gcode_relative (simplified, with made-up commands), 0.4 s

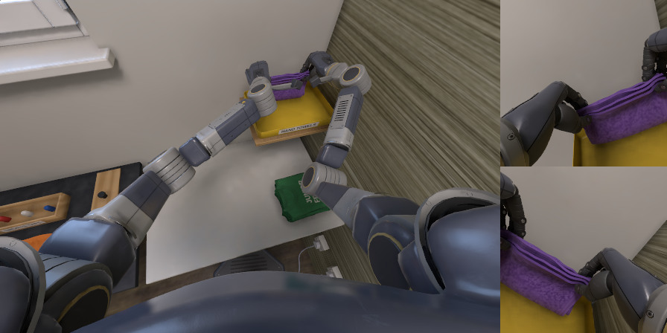R 731 -285 1242, 55 19 -81, 81 13 58, 6, tips 16 31 125, 22 52 126, 4 52 126, -12 47 122, -28 90 109. L 705 -126 1241, 59 -20 -78, -81 -13 -58, 6, tips 16 -35 124, 21 -57 126, 4 -55 126, -12 -47 121, -28 -50 110. Base. Head -6 60. Camera 102 -9 1665, 49 -5 -87, -11 -99 0

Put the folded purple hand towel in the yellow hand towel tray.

T1 G91 G1 X-19.0 Y-2.9 Z-10.6 A0.2 B-1.1 C-0.1 S0.0
T2 G91 G1 X-18.8 Y-3.1 Z-10.2 A-0.1 B-1.1 C0.4 S0.6
